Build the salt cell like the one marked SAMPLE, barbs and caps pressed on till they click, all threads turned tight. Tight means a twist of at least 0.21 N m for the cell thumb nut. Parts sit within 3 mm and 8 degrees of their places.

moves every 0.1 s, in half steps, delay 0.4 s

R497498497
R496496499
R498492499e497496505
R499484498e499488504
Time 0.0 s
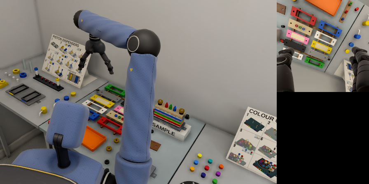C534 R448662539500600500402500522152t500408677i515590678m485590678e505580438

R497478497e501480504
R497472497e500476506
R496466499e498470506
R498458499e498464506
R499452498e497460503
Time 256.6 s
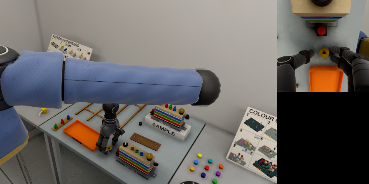C534 R475730455498600498439498421043t500466676i515532678m485532678e548592395

Re499494502
Rt500504500i500496500m500496500
Rt500504500i500496500m500496500
Rt500502500i500499500m500499500
Rt500502500i500498500m500498500
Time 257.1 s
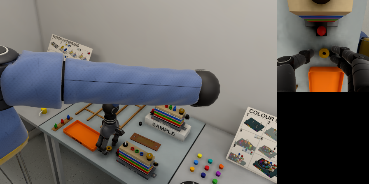C534 R475731455499600499439498421042t500467676i515532678m485532678e548593395

Rt500503500i500498500m500498500
Rt500507498i500495499m500495499
Rt500504500i500496500m500496500
Rt500503501i500496501m500496501
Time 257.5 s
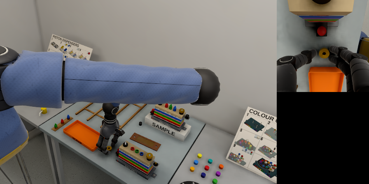C534 R475731455499600499439498421032t500472676i515527678m485527678e547592396

Rt500502501i500497501m500497501
Rt500504500i500501500m500501500
Rt500502499i500498499m500498499
Rt500506498i500495498m500495498
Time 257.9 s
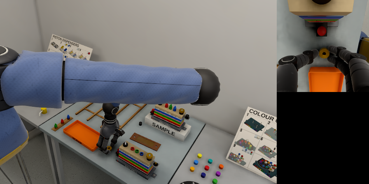C534 R475731455499600499439498421023t500477676i515523677m485523677e547592396

Rt500509496i500490497m500490497
Rt500510496
R496492499t500510496
R496484499
R498474499
R498466499
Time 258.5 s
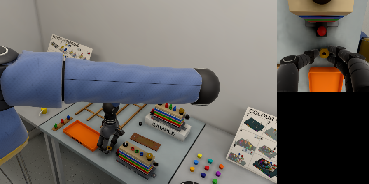C534 R475731455499600499439498421020t500479676i515521678m485522678e547592396

R498464499
R496468499
R498478499
R498488499
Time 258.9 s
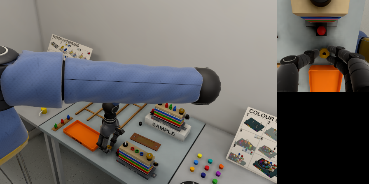C534 R475728455498600499439498421019t500480676i515521678m485521678e548591395

hold
hold
hold
R498476499498490499500
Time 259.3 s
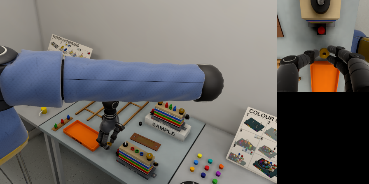C534 R475722455499600499439498421019t500480676i515521678m485521678e549587394

R501458498498478499500
R503448497500452500500
R506448493500428500500e505454491
R508452492500418500500
R510456492500414500500
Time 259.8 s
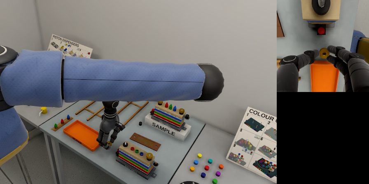C534 R475721454499600498441498419019t500480676i515521678m485521678e549586394

R511460489498414499500
R514462487498412499500e505468481
R516466486500414500500e507468475
R519468484500414500500e506474469
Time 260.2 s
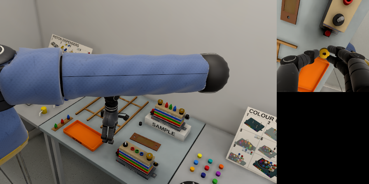C534 R477710454499600498483498401019t500480676i515521678m485521678e550577393

R521468483501414498500e505476464
R522472479499414498500e507480458
R527474478498414499500e507482450
R530476479500412500500e507482442
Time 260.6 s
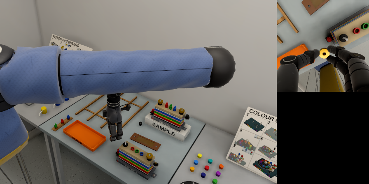C534 R480703451501600497545497411019t500480676i515521678m485521678e551570389

R534482474500416500500e507486434
R536486472501420498500e506494431
R527502476501448498500e504506447
R516516486
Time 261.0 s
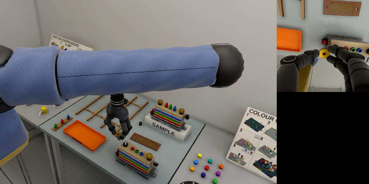C534 R486697447503600498590497456019t500480676i515521678m485521678e552565381

R505518495
R500510500
R498502501
hold
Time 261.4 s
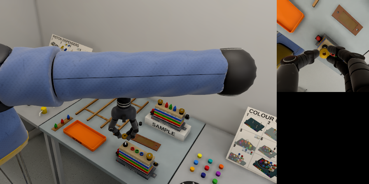C534 R493696442504600501600496507019t500480676i515521678m485521678e553563369

hold
R496500499
R496502501499498498500
R496504501
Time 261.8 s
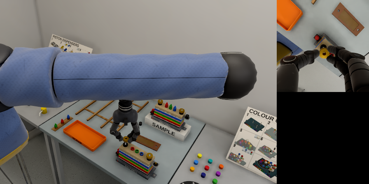C534 R494699441504600500600496508019t500480676i515521678m485521678e553565368

R496504501
R496504499
R496502499
R498504499
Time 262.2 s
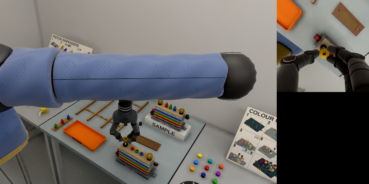C534 R494699441504600500600496509019t500480676i515521678m485521678e553566369

R498504499
hold
R496498499
hold
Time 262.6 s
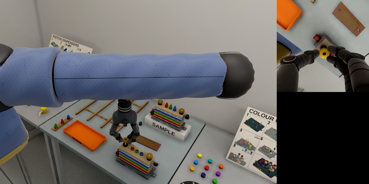C534 R494701441505600500599495509019t500480676i515521678m485521678e553566370

hold
R498502499
R498506499i500491497m500491497
R496508499
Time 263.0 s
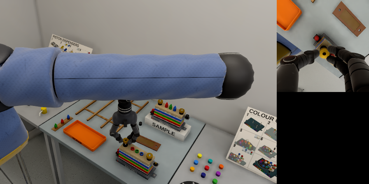C534 R494702441505600500599495509019t500480676i515521678m485521678e553567370

R496508499
hold
R498500499500504500500
R498498499500526500500
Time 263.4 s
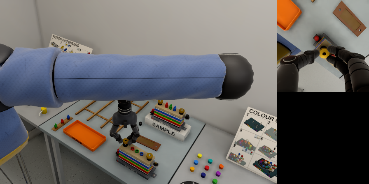C534 R494703441505600500599495509019t500480676i515521678m485521678e553567371

R498498501500552500500e500502500
R498498501500574500500
R497498503501590498500
R498498501501596498500e499506502
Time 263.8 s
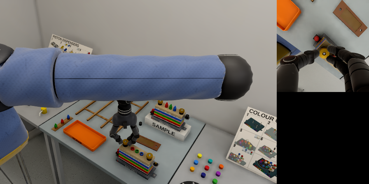C534 R494704441505600500600495508019t500479676i515521677m485521677e553568371

R499498502500598500500
R499498502500600500500
R499498502500600500500e501508490
R499498502500602500500
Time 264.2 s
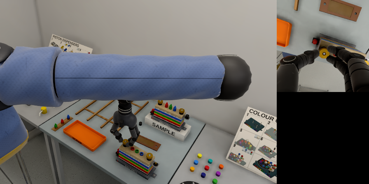C534 R494704442504600498591495459018t500479676i515521677m485521677e553569372

R502498501500604500500
R502498501500604500500e504508478
R500498500498604499500
R501498498498604499500
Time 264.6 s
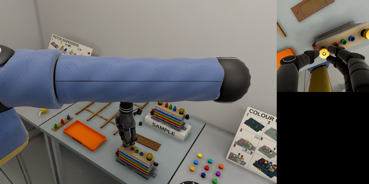C534 R495704442502600496541495409018t500479676i515521677m485521677e553570372

R501498498500604500500
R501498498500604500500e503506466
R499498496500604500500
R499496498500600500500
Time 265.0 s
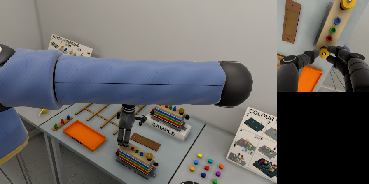C534 R496704443498600495466495406018t500480676i515521677m485521677e553572369

R499498498500600500500e500508471
R499498498500598500500
R497496495500598500500
R497496497500598500500
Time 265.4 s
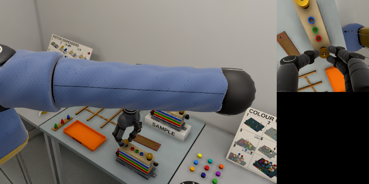C534 R496704442495600498411495456018t500480676i515521677m485521677e554574363

R497498497500594500500e499506479
R495496497500596500500
R495496497500596500500
R494498498500594500500e501504490
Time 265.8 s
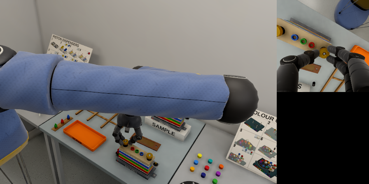C534 R496704441495600502404495527018t500480676i515521677m485521677e553576358

R494498498500592500500
R494496498498590499500
R494496498500592500500
R494498500500592500500e499506504
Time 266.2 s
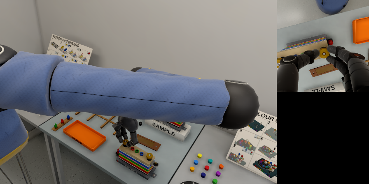C534 R496704441497600504445495583019t500479676i515521677m485521677e553578355

R494496500500588500500
R494496500500578500500e500500506
R494498500500562500500t500508497i500494498m500494498
R496498501498536501500t500502499i500498499m500498499
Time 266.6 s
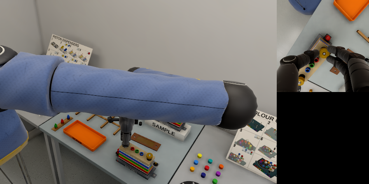C534 R495704440501600505509495599019t500479676i515521677m485521677e553579356

R498500501498514501500t500499500i500501500m500501500
R499500502498502501500t500498500i500502500m500502500
R499500502498494501500t500498500i500503500m500502500
R500500500498472501500m500502500
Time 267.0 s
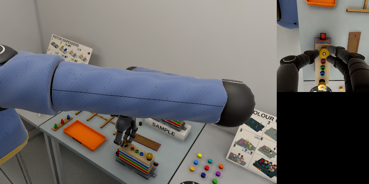C534 R495704441503600504561495579019t500479676i515521677m485521677e553579360

R498500499499446502500i500501500m500501500
R499498498500424500500e501492490
R499496498501412498500
R498496499501406498500
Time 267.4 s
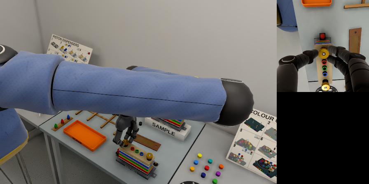C534 R495704441502600502565498576024t500476676i515522677m485523677e553580361

R500496500500404500500t500499500i500501500e501492490
R500498500500404500500
R499498502500404500500m500501500
R498498501500406500500t500499501e502496492
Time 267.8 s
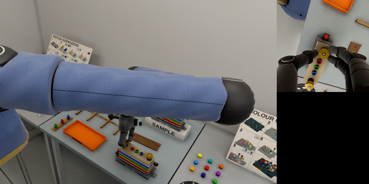C534 R495705441501600502519498598025t500476676i515524677m485524677e553579360

R498496501500406500500i500501501
R498496501500404500500m500501501
R498498501500404500500t500499500e502492501
R498496501501402498500
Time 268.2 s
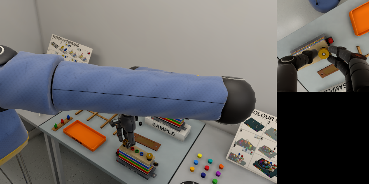C534 R496705441499600502450498587026t500475676i515524677m485524677e553578360

R498496501501400498500
R496496501500402500500e501492502
R496498501500400500500
R497496503500400500500
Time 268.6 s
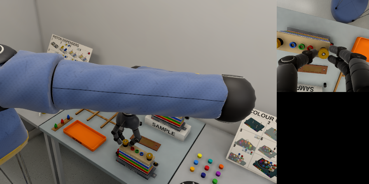C534 R496705441498600500406498534029t500474677i515525678m485525678e553576361

R496498501500400500500e501494504
R496498501500400500500
R496498501500400500500
R496498499500400500500e501492504
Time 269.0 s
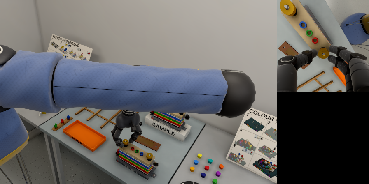C534 R496705442499600499407498462029t500473677i515525678m485525678e553574363

R496496499502402501500
R494496500502402499500
R494496498501400498500e500492506
R494496498500400500500
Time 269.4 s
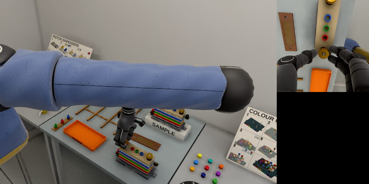C534 R496705442499600498457498410029t500473677i515525678m485525678e553574366

R496496499500400500500
R495498497500402500500e501496498
R495498497500402500500
R496498499500402500500
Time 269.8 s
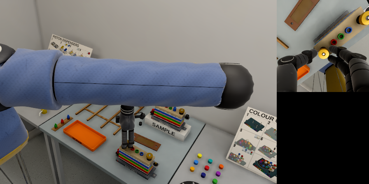C534 R495705442501600498528498404029t500473677i515525678m485525678e553571368

R499498498500408500500t500504500i500495500m500495500e501494490
R499498498500418500500t500505500i500494500m500494500
R496496499500434500500t500505500
R496498499500462500500t500502499i500499499m500499499
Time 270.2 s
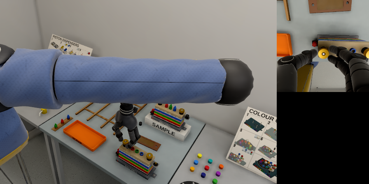C534 R495705442501600499586498449029t500473677i515525678m485525678e553570369

R498496499500484500500t500506497i500496498m500496498
Rt500510496i500493497m500493497
Ri500492497m500493497
Rt500508497i500494498m500494498
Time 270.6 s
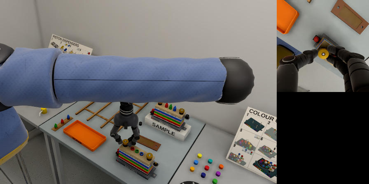C534 R495705442502600500600498506022t500477677i515521679m485521679e553569369

hold
R496496499501504498500m500495499e500496494
R496496499501526498500e502498494
R496494499500552500500
R498496501500574500500m500494498
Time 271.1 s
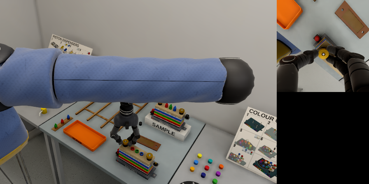C534 R495705442502600500599499513019t500478676i515520677m485520677e553569368

R498498501500590500500
R498496501500596500500t500509497i500493498m500493497
R498498501500598500500t500511496m500492497
R499498502500600500500i500492497e501498496
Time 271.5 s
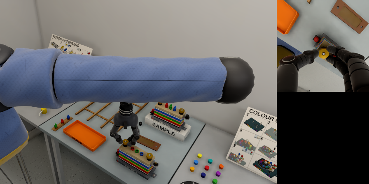C534 R495704442502600500600498494019t500478676i515520677m485520678e553569369

R500496500500600500500
R500496500500598500500
R500498500500598500500e502506486
R500498500500600500500
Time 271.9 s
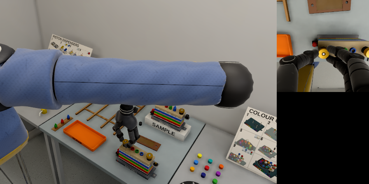C534 R495705442501600499573498432019t500478676i515520677m485520677e553572368

R498496499500600500500
R498496499498600499500e502510486
R499498498498600499500
R499498498500600500500
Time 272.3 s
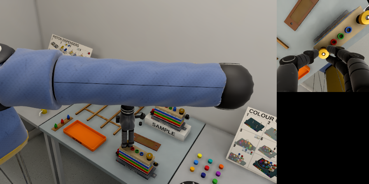C534 R495705442500600498509498400019t500478676i515519677m485519677e553572367

R499496498501598498500e501506482
R499496498500598500500
R499498498500600500500e500504484
R497498497500600500500
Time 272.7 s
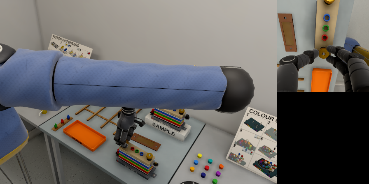C534 R496705442499600498439498421018t500478676i515519677m485519677e553574365

R497496497498602499500
R497496497500598500500e500504485
R497498497500596500500
R495498497500596500500
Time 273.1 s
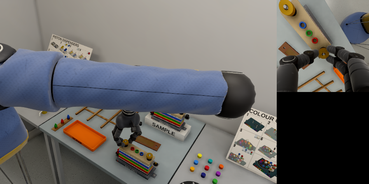C534 R496705442498600500402498481018t500478676i515519677m485520677e553575362

R495496497500596500500e499508487
R494496498500596500500
R494496498500596500500
R494496498500594500500e500506492
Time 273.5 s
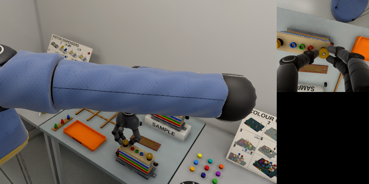C534 R496705441499600501414498551018t500478676i515520677m485520677e553576361

R494498498500594500500
R494498500500596500500e501502498
R494496500500596500500
R496496501500584500500
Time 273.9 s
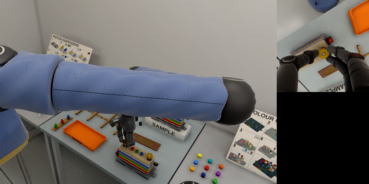C534 R496705441500600502469498595018t500478676i515519677m485520677e553578359

R496498501500568500500t500509498i500494499m500493498
R496496501500540500500t500503499i500498499m500497499
Rt500499500i500501500m500501500
R496498499500480500500t500498500i500502500m500502500e499494496
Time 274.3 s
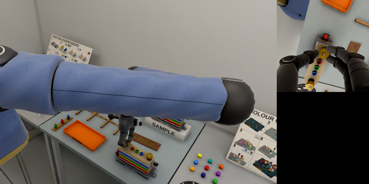C534 R495705441501600502537498593018t500478676i515520677m485520677e553579360

R498498499500450500500i500502500m500502500
R498498499500428500500
R498498499500412500500
R500496500500406500500e501494490
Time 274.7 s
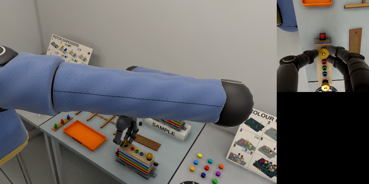C534 R495705441501600502565498576020t500477676i515520677m485521678e553580361

R500496500500404500500t500499500
R500496500500404500500e500494492
R498498499500404500500t500500499
R498498499500404500500i500501500m500501500e502492494
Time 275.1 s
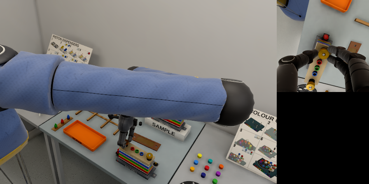C534 R495705441500600502522498597024t500476676i515522677m485523678e553580360

R498498499500406500500t500499500i500502500m500502500
R499496502501404498500e503492497
R498496501502404499500
R498496501500402500500e502492501
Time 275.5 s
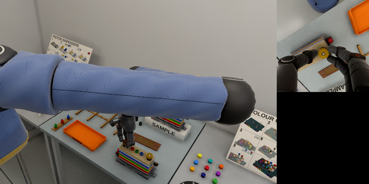C534 R496705441499600501454498589025t500475676i515522677m485523678e553578360

R498498501500400500500
R497498503500402500500e500492506
R496496501500402500500
R496496501501400498500i500501500
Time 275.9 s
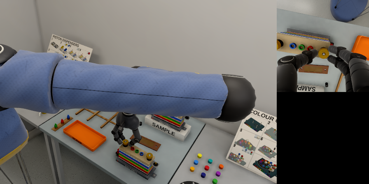C534 R496705441499600501407498537027t500474676i515524677m485524678e553577361

R496498501501400498500i500501501e503494505
R496498501500400500500
R496496501500400500500e501492504
R496496501500402500500
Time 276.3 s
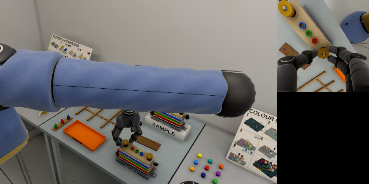C534 R496705442498600499406498466027t500474676i515524677m485524678e553575363

R494498500500400500500
R494498498500402500500e501492504
R496496499500400500500
R496496499501402498500
